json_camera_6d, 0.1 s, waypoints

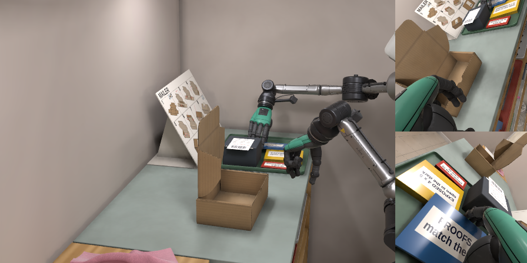R 249 46 2177, -9 97 23, -28 20 -94, 96, tips 16 -5 124, 21 114 120, 4 114 121, -13 114 117, -28 111 98. L 279 116 1500, 1 95 30, 59 24 -77, 44, tips 15 -17 124, 23 -76 125, 6 -76 125, -10 -41 66, -22 -39 59. Base. Camera 736, -1 -95 -31
{"right": {"position": [0.249, 0.046, 2.177], "rotation": [0.957, 0.144, -0.251, -0.276, 0.199, -0.940], "gripper": 0.096, "thumb": [0.016, -0.005, 0.124], "index": [0.021, 0.114, 0.120], "middle": [0.004, 0.114, 0.121], "ring": [-0.013, 0.114, 0.117], "little": [-0.028, 0.111, 0.098]}, "left": {"position": [0.279, 0.116, 1.500], "rotation": [0.807, -0.186, 0.560, 0.590, 0.238, -0.771], "gripper": 0.044, "thumb": [0.015, -0.017, 0.124], "index": [0.023, -0.076, 0.125], "middle": [0.006, -0.076, 0.125], "ring": [-0.010, -0.041, 0.066], "little": [-0.022, -0.039, 0.059]}, "base": [0.000, 0.000, 0.000]}

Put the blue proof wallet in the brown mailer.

{"right": {"position": [0.249, 0.047, 2.177], "rotation": [0.957, 0.142, -0.252, -0.276, 0.196, -0.941], "gripper": 0.096, "thumb": [0.014, -0.012, 0.123], "index": [0.021, 0.113, 0.120], "middle": [0.004, 0.114, 0.121], "ring": [-0.013, 0.115, 0.118], "little": [-0.028, 0.112, 0.097]}, "left": {"position": [0.278, 0.116, 1.500], "rotation": [0.809, -0.193, 0.555, 0.588, 0.237, -0.774], "gripper": 0.043, "thumb": [0.015, -0.017, 0.125], "index": [0.023, -0.076, 0.125], "middle": [0.007, -0.077, 0.125], "ring": [-0.010, -0.041, 0.065], "little": [-0.022, -0.039, 0.059]}, "base": [0.000, 0.000, 0.000]}
